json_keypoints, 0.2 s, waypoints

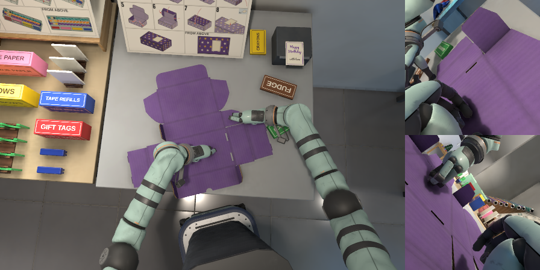R 552 -153 793, 28 38 -88, 22 87 45, 22, tips 13 15 92, 14 61 92, 5 36 62. L 460 -8 777, 1 0 -100, -14 99 0, 13, tips 13 -21 88, 15 -56 88, 5 -37 61. Base. Camera 350 17 1745, 18 -4 -98, -24 -97 0
{"right": {"points": [518.5, -198.9, 898.8, 547.2, -170.7, 783.9, 556.5, -134.8, 802.5], "thumb": [12.7, 14.7, 92.2], "index": [13.7, 61.1, 91.8], "middle": [5.2, 36.5, 62.1]}, "left": {"points": [459.4, -8.0, 897.1, 457.9, 8.4, 777.1, 462.6, -23.9, 777.1], "thumb": [13.2, -21.0, 87.6], "index": [14.8, -56.0, 88.1], "middle": [5.5, -36.6, 61.0]}, "base": [0.0, 0.0, 0.000]}

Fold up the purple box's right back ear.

{"right": {"points": [521.4, -175.3, 930.7, 550.3, -142.5, 818.3, 556.1, -120.4, 829.0], "thumb": [15.6, 21.2, 89.2], "index": [13.7, 59.9, 91.6], "middle": [5.2, 36.5, 62.0]}, "left": {"points": [458.6, -7.0, 884.1, 456.2, 12.3, 764.3, 461.3, -23.8, 763.9], "thumb": [13.6, -18.9, 90.8], "index": [13.7, -59.2, 91.2], "middle": [5.5, -36.6, 61.1]}, "base": [0.6, 0.8, -0.001]}
